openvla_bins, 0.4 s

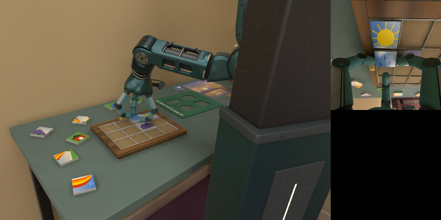R -108 29 774, -21 93 29, 15 33 -93, 41, tips 0 -34 139, 29 17 138, -17 10 132. Base. Camera 376, 4 -91 -42

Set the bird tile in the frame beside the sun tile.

128 125 127 128 128 128 46 128 122 132 135 132 132 128 128 128 128 128 128
